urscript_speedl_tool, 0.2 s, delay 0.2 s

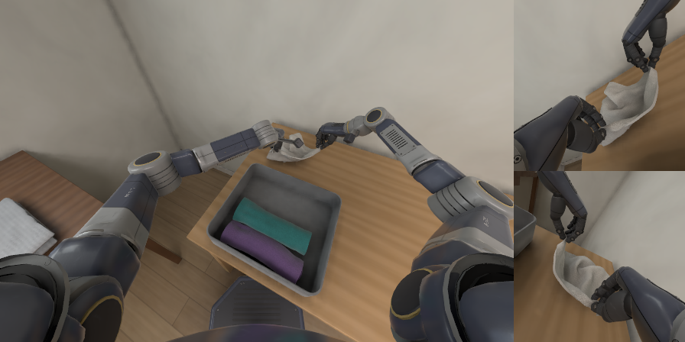R 276 518 547, -11 99 8, -68 -13 72, 0, tips 15 39 125, 22 53 126, 4 51 125, -13 47 122, -28 49 110. L 87 517 524, 8 99 14, -32 16 -93, 0, tips 16 -43 122, 21 -59 125, 4 -56 125, -12 -53 121, -28 -55 109. Base. Head 0 52. Camera 1428, 0 79 62, 100 0 0

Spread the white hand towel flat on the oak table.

speedl(in_tool([-0.001, 0.014, -0.107, -0.06, 0.07, 0.35]), a=5) # right
rq_move(255) # right
set_thumb([0.000, 0.000, 0.000]) # right
set_index([0.000, 0.000, 0.000]) # right
set_middle([0.000, 0.000, 0.000]) # right
set_ring([0.000, 0.000, 0.000]) # right
set_little([0.000, 0.000, 0.000]) # right
speedl(in_tool([-0.003, -0.018, -0.109, 0.04, 0.09, -0.17]), a=5) # left
rq_move(255) # left
set_thumb([0.000, 0.000, 0.000]) # left
set_index([0.000, 0.000, 0.000]) # left
set_middle([0.000, 0.000, 0.000]) # left
set_ring([0.000, 0.000, 0.000]) # left
set_little([0.000, 0.000, 0.000]) # left
set_base([0.000, 0.000, 0.00])
set_head([0.00, 0.00])
